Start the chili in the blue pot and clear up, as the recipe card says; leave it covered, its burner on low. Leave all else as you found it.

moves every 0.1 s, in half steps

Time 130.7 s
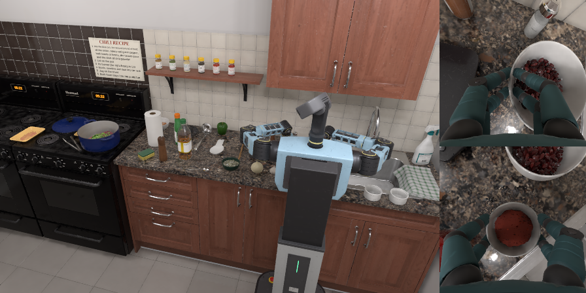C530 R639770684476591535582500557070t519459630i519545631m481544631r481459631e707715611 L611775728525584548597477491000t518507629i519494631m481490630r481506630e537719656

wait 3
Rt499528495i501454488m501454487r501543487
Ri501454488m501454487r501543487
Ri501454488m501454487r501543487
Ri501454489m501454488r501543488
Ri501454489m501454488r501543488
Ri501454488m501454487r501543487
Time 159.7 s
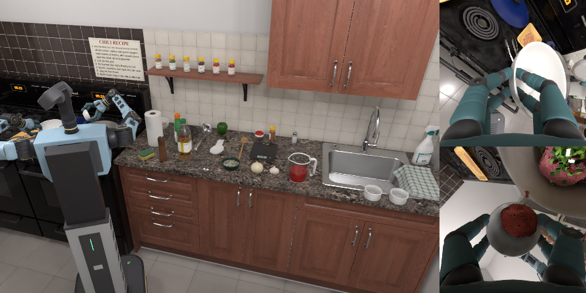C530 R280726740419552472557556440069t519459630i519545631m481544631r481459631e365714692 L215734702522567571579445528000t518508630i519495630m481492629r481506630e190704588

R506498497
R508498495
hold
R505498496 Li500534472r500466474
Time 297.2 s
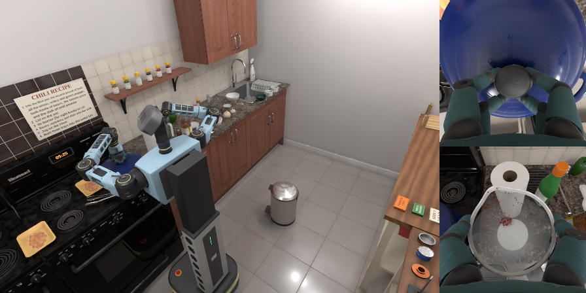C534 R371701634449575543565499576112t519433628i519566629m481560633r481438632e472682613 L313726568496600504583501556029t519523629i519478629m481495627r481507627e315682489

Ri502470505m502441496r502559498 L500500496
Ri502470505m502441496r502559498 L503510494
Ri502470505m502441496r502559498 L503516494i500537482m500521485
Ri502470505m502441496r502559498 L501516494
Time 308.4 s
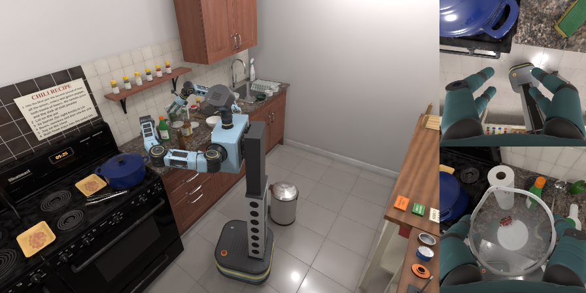C534 R400681652437575520531500595112t519433628i519567629m481560633r481438632e495676671 L375714571498600504555498584057t518537631i519464631m481463631r481537631e406676500

Ri502471505m502441496r502560498 B473447535
Ri502470505m502441496r502560498 B476452531
Ri502470505m502441496r502560498 B479458527
Ri502470505m502441496r502560498 B482464523
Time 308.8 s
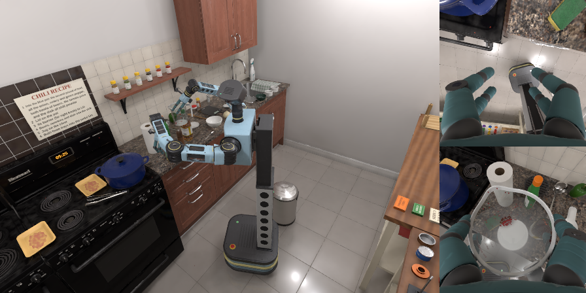C534 R407681659435575514521500598112t519433628i519567629m481560633r481438632e498676686 L389714575498600503546498589057t518537631i519464631m481463631r481537631e426676507

Ri502471505m502441496r502560498 B485471519
Ri502471505m502441496r502560498 B489478514
Ri502470505m502441496r502560498 B493486509
Ri502470505m502441496r502560498
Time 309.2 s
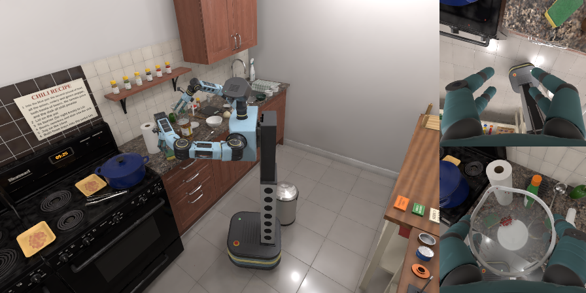C534 R409681661435575512518500598112t519433628i519567629m481560633r481438632e500676693 L395714577497600503543498590057t518537631i519464631m481463631r481537631e435677511

Ri502470505m502441496r502560498
Ri502471505m502441496r502560498
Ri502471505m502441496r502560498
Ri502470505m502441496r502560498
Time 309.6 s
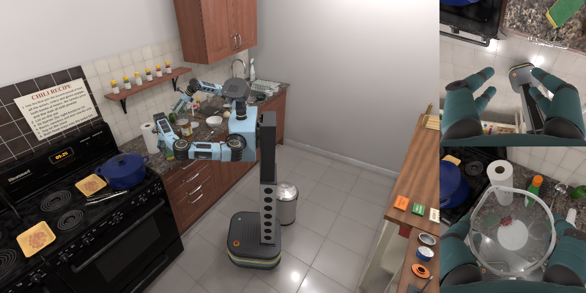C534 R409681660435575512518500598112t519433628i519567629m481560633r481438632e500676693 L394714577498600504543498590057t518537631i519464631m481463631r481537631e436676511

Ri502470505m502441496r502560498
Ri502470505m502441496r502560498
Ri502471505m502441496r502560498
Ri502471505m502441496r502560498
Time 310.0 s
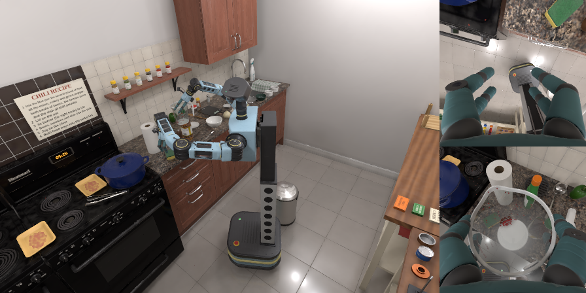C534 R409681661435575512518500598112t519433628i519567629m481560633r481438632e500676693 L394714577498600503543498590057t518537631i519464631m481463631r481537631e436676512

Ri502470505m502441496r502560498
Ri502470505m502441496r502560498
Ri502470505m502441496r502560498
Ri502471505m502441496r502560498
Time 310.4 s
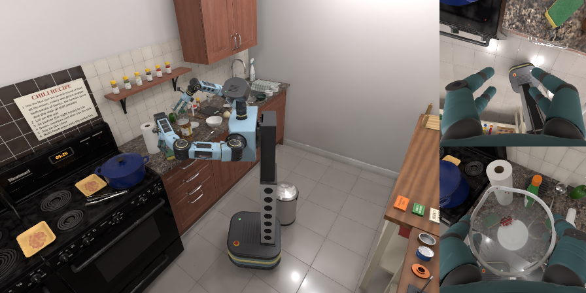C534 R409681661435575512518500598112t519433628i519567629m481560633r481438632e500676693 L394714577498600503543498590057t518537631i519464631m481463631r481537631e436676512

Ri502471505m502441496r502560498
Ri502470505m502441496r502560498
Ri502470505m502441496r502560498
Ri502470505m502441496r502560498
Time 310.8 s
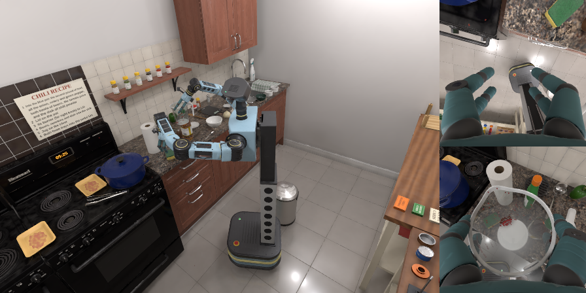C534 R409681661435575512518500598112t519433628i519567629m481560633r481438632e500676693 L394714577498600503543498590057t518537631i519464631m481463631r481537631e436676512

Ri502471505m502441496r502560498
Ri502471505m502441496r502560498
Ri502470505m502441496r502560498
Ri502470505m502441496r502560498
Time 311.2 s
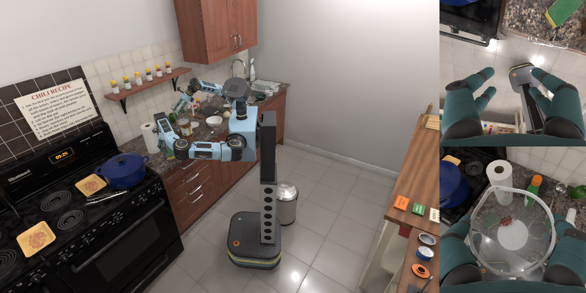C534 R409681661435575512518500598112t519433628i519567629m481560633r481438632e500676693 L394714577498600503543498590057t518537631i519464631m481463631r481537631e436676512

Ri502470505m502441496r502560498
Ri502471505m502441496r502560498
Ri502471505m502441496r502560498
Ri502470505m502441496r502560498
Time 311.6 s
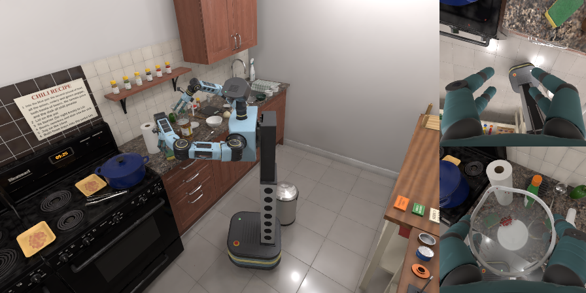C534 R409681661435575512518500598112t519433628i519567629m481560633r481438632e500676693 L394714577498600503543498590057t518537631i519464631m481463631r481537631e436676512

Ri502470505m502441496r502560498
Ri502470505m502441496r502560498
Ri502471505m502441496r502560498
Ri502471505m502441496r502560498
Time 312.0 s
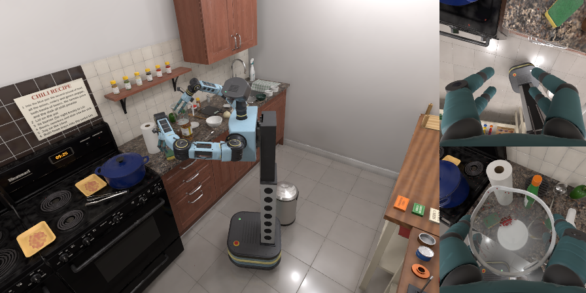C534 R409681661435575512518500598112t519433628i519567629m481560633r481438632e500676693 L394714577498600503543498590057t518537631i519464631m481463631r481537631e436676512

Ri502470505m502441496r502560498
Ri502470505m502441496r502560498
Ri502470505m502441496r502560498
Ri502470505m502441496r502560498
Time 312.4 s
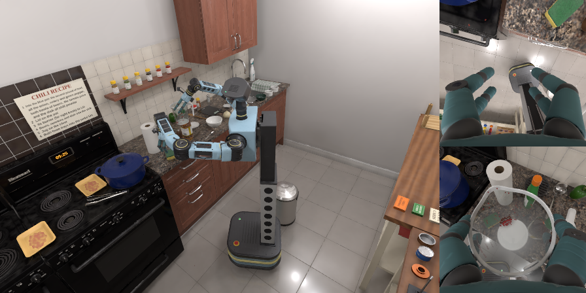C534 R409681661435575512518500598112t519433628i519567629m481560633r481438632e500676693 L394714577498600503543498590057t518537631i519464631m481463631r481537631e436676512

Ri502471505m502441496r502560498
Ri502471505m502441496r502560498
Ri502470505m502441496r502560498
Ri502470505m502441496r502560498
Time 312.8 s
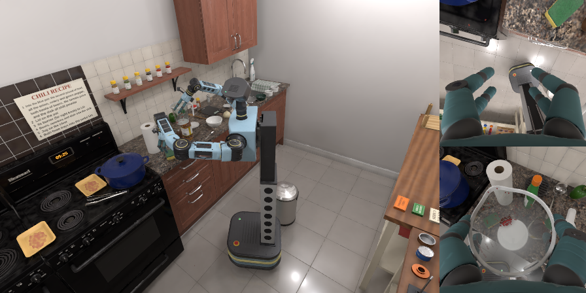C534 R409681661435575512518500598112t519433628i519567629m481560633r481438632e500676693 L394714577498600503543498590057t518537631i519464631m481463631r481537631e436676512

Ri502470505m502441496r502560498 L504502496500496498500t500493500i500507500m500507500r500493500
Ri502470505m502441496r502560498 L509514493503484486500t500488500i500512500m500512500r500488500
Ri502470505m502441496r502560498 L515532489509466469500t500489500m500512500r500488500
Ri502470505m502441496r502560498 L524556482515444447500t500493499i500512498m500512498r500488498
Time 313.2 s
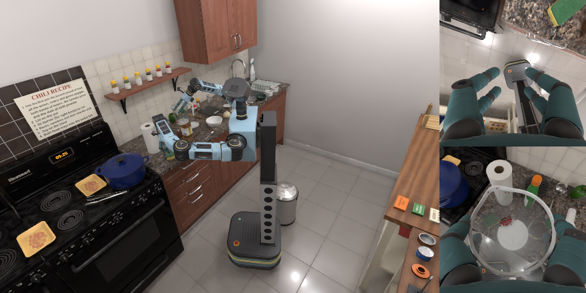C534 R409681661435575512518500598112t519433628i519567629m481560633r481438632e500676693 L396718576508599507531491595036t518526631i519474631m481474631r481526631e435678511

Ri502470505m502441496r502560498 L530574477519426432500t500497500i500504500m500504500r500496500
Ri502470505m502441496r502560498 L533582475518416419500t500491498i500513497m500513497r500487497
Ri502470505m502441496r502560498 L534580477515412413500t500483495i500523492m500523492r500477492
Ri502470505m502441496r502560498 L534574479511416409500t500502501i500497501m500497501r500503501
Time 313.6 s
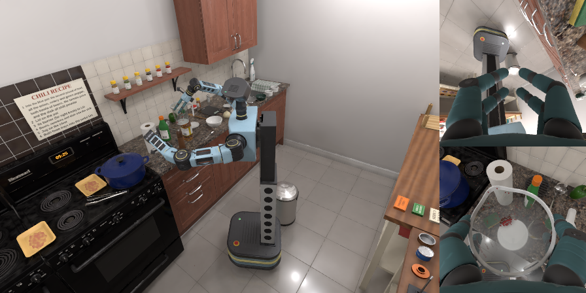C534 R409681661435575512518500598112t519433628i519567629m481560633r481438632e500676693 L402731574544585529475480595007t519514628i519490627m481490627r481510627e435690507

Ri502470505m502441496r502560498 L532566483508418406500
Ri502470505m502441496r502560498 L528560485506422404500t500510503
Ri502470505m502441496r502560498 L524556484502424402500
Ri502470505m502441496r502560498 L516554484500426401500
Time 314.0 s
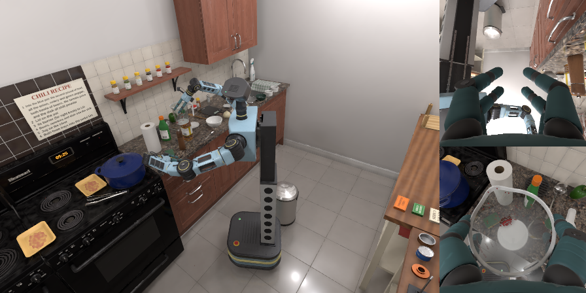C534 R409681661435575512518500598112t519433628i519567629m481560633r481438632e500676693 L407741572563552558430506571031t518524631i519477631m481477631r481523631e438704503

Ri502470505m502441496r502560498 L510550485498428399500m500499500
Ri502470505m502441496r502560498 L502550482498432397500
Ri502470505m502441496r502560498 L496548481497436393500
Ri502470505m502441496r502560498 L490548479497438391500
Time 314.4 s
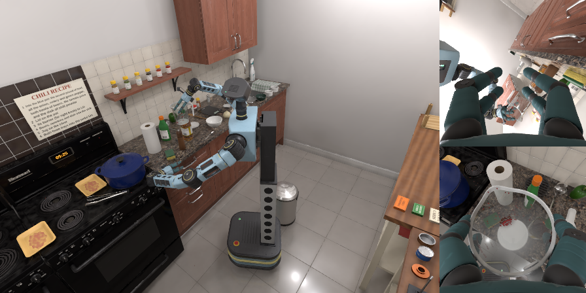C534 R409681661435575512518500598112t519433628i519567629m481560633r481438632e500676693 L406749570555515582426555540031t518524631i519476631m481476631r481524631e444717499

Ri502470505m502441496r502560498 L484550476499440391500
Ri502470505m502441496r502560498 L479552474501444390500
Ri502470505m502441496r502560498 L473554469503446388500
Ri502470505m502441496r502560498 L469556467506450386500
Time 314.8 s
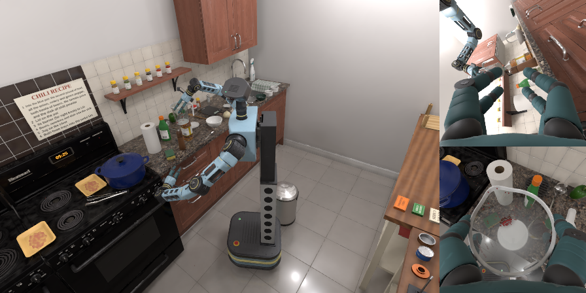C534 R409681661435575512518500598112t519433628i519567629m481560633r481438632e500676693 L401757566524487596467592521031t518524631i519476631m481476631r481524631e452727494

Ri502470505m502441496r502560498 L467556465508452386500
Ri502470505m502441496r502560498 L466558462512454387500
Ri502470505m502441496r502560498 L466560458518456385500
Ri502470505m502441496r502560498 L466562456524456386500
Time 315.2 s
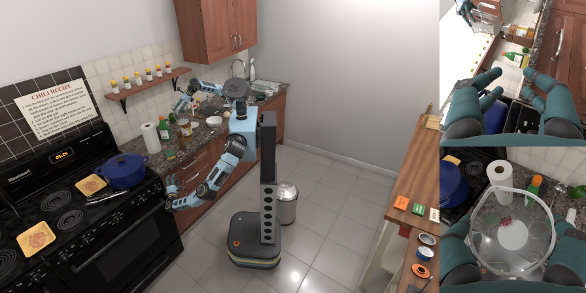C534 R409681661435575512518500598112t519433628i519567629m481560633r481438632e500676693 L394767559485477596527593527031t518524631i519476631m481476631r481524631e461735489

Ri502470505m502441496r502560498 L467564452528456386500
Ri502470505m502441496r502560498 L467562450531456389500
Ri502470505m502441496r502560498 L469560449535456391500
Ri502470505m502441496r502560498 L471552447541454394500e550508461
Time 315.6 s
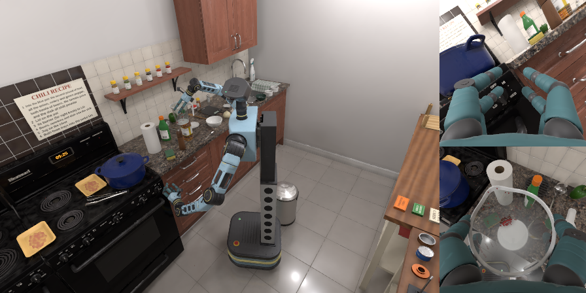C534 R409681661435575512518500598112t519433628i519567629m481560633r481438632e500676693 L387778550447483583567552553031t518524631i519476631m481476631r481524631e471739484

Ri502470505m502441496r502560498 L477544447545454398500
Ri502470505m502441496r502560498 L483532454541460416500
Ri502470505m502441496r502560498 L489522467531470437500
Ri502470505m502441496r502560498 L494510481518482466500
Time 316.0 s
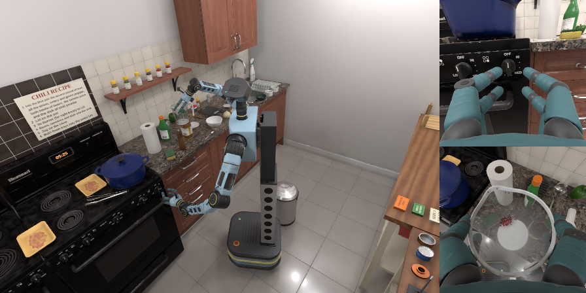C534 R409681661435575512518500598112t519433628i519567629m481560633r481438632e500676693 L383785542425498566566504575031t518524631i519476631m481476631r481524631e478739478

Ri502470505m502441496r502560498
Ri502470505m502441496r502560498 L500498500502496496500
Ri502470505m502441496r502560498
Ri502470505m502441496r502560498 L502498500500500500500
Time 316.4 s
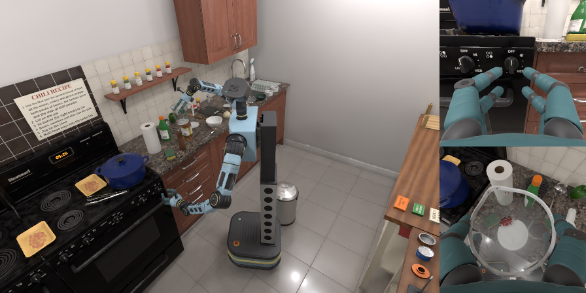C534 R409681661435575512518500598112t519433628i519567629m481560633r481438632e500676693 L383785542423500564564500577031t518524631i519476631m481476631r481524631e480740477

Ri502470505m502441496r502560498
Ri502470505m502441496r502560498
Ri502470505m502441496r502560498 L502498500
Ri502470505m502441496r502560498
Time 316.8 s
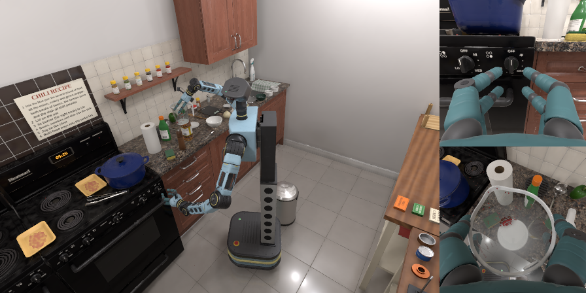C534 R409681661435575512518500598112t519433628i519567629m481560633r481438632e500676693 L383785542423500564564500577031t518524631i519476631m481476631r481524631e480739477

Ri502470505m502441496r502560498 L496498504t500499500i500501500m500501500r500499500
Ri502470505m502441496r502560498 L482498514
Ri502470505m502441496r502560498 L465496527
Ri502470505m502441496r502560498 L444496540
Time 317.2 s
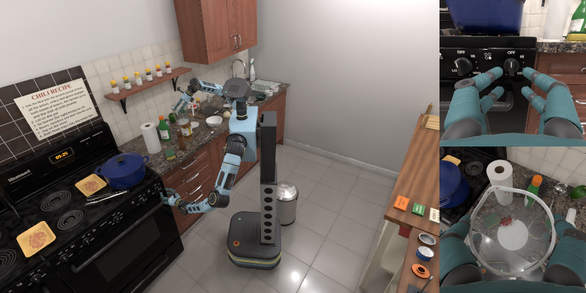C534 R409681661435575512518500598112t519433628i519567629m481560633r481438632e500676693 L379785545424500564564500576030t518523631i519477631m481477631r481523631e477740480

Ri502470505m502441496r502560498 L435496548
Ri502470505m502441496r502560498 L441498544
Ri502470505m502441496r502560498 L458498534
Ri502470505m502441496r502560498 L475498524
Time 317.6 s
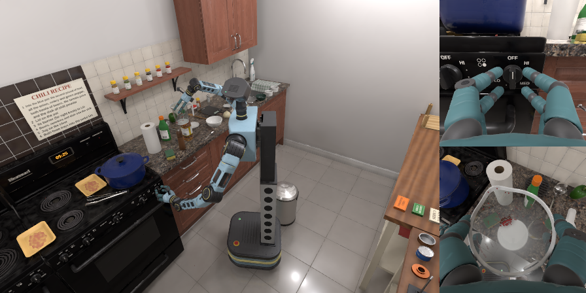C534 R409681661435575512518500598112t519433628i519567629m481560633r481438632e500676693 L369785552424500565565500576030t518523631i519477631m481477631r481523631e469740489

Ri502470505m502441496r502560498 L487496513
Ri502470505m502441496r502560498 L493498505
Ri502470505m502441496r502560498
Ri502470505m502441496r502560498
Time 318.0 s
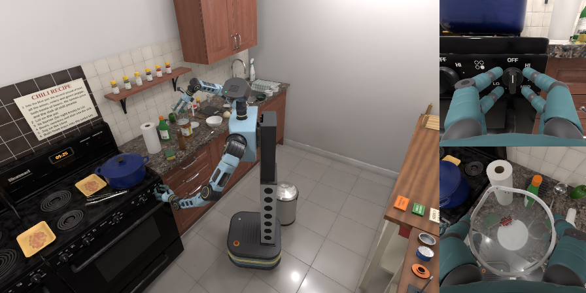C534 R409681661435575512518500598112t519433628i519567629m481560633r481438632e500676693 L368785553424500564564500576030t518523631i519477631m481477631r481523631e467740492

Ri502470505m502441496r502560498 Lt500495500i500505500m500505500r500495500
Ri502470505m502441496r502560498
Ri502470505m502441496r502560498 Lt500495500i500505500m500505500r500495500
Ri502470505m502441496r502560498 Lt500495500i500505500m500505500r500495500
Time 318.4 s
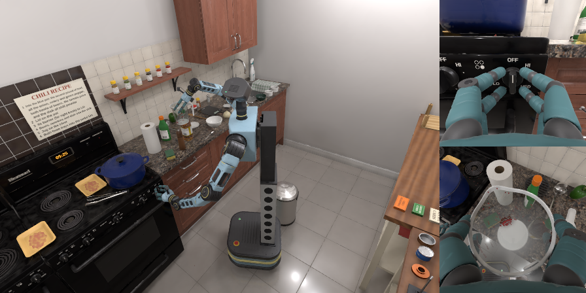C534 R409681661435575512518500598112t519433628i519567629m481560633r481438632e500676693 L368785553424500564564500576019t518518631i519482631m481482631r481518631e467740492

Ri502470505m502441496r502560498 Lt500495500i500505500m500505500r500495500
Ri502470505m502441496r502560498 Lt500495500i500505500m500505500r500495500
Ri502470505m502441496r502560498 Lt500495500i500505500m500505500r500495500
Ri502470505m502441496r502560498 L502498500500500502500t500495500i500505500m500505500r500495500
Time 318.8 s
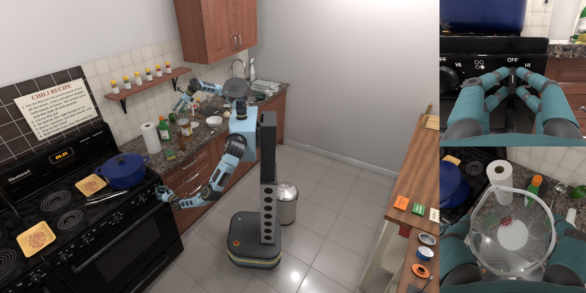C534 R409681661435575512518500598112t519433628i519567629m481560633r481438632e500676693 L368785553424500564564500576009t518512631i519487631m481487631r481513631e467740492

Ri502470505m502441496r502560498 Lt500500499i500505500m500505500r500495500
Ri502470505m502441496r502560498 Lt500496498i500505498m500505498r500495498
Ri502470505m502441496r502560498 Lt500486494i500520490m500520490r500481490
Ri502470505m502441496r502560498 Lt500477488i500532479m500532479r500468479
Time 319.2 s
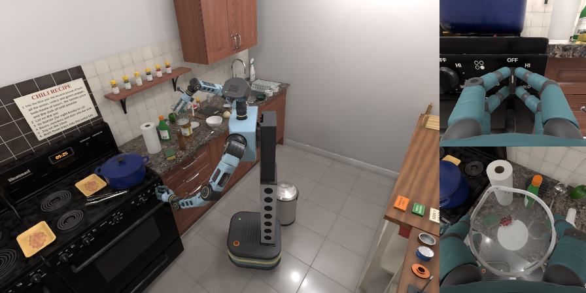C534 R409681661435575512518500598112t519433628i519567629m481560633r481438632e500676693 L367785553424500564564501576005t519510630i519489631m481489631r481511631e467740492

Ri502470505m502441496r502560498 L504498498494500503500t500475485i500537474m500536474r500464474
Ri502470505m502441496r502560498 L504498498480500516500i500536474m500536474
Ri502470505m502441496r502560498 L504498498461500532500
Ri502470505m502441496r502560498 L504500498438500552500t500478487m500535475
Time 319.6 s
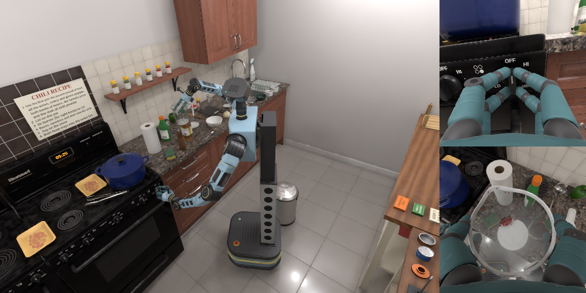C534 R409681661435575512518500598112t519433628i519567629m481560633r481438632e500676693 L367785553423500564563518575003t519508629i519489631m481491630r481511631e467740492

Ri502470505m502441496r502560498 L504500498421500566500
Ri502470505m502441496r502560498 L504500496412500573500
Ri502470505m502441496r502560498 L502498496408500577500
Ri502470505m502441496r502560498 L502498496408500577500r500463473
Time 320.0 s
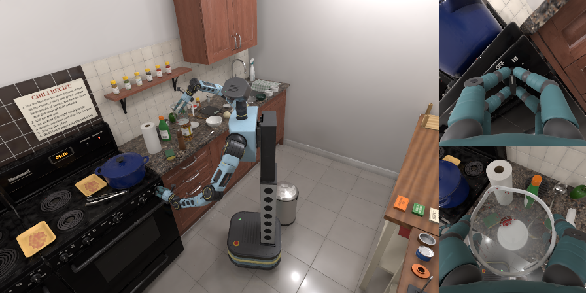C534 R409681661435575512518500598112t519433628i519567629m481560633r481438632e500676693 L368785554424500564543575551003t519508629i519489631m481491630r481511631e469742494

Ri502470505m502441496r502560498 L502498496408500577500
Ri502470505m502441496r502560498 L502496496408500577500
Ri502470505m502441496r502560498 L501496494408500577500
Ri502470505m502441496r502560498 L501496494410500577500
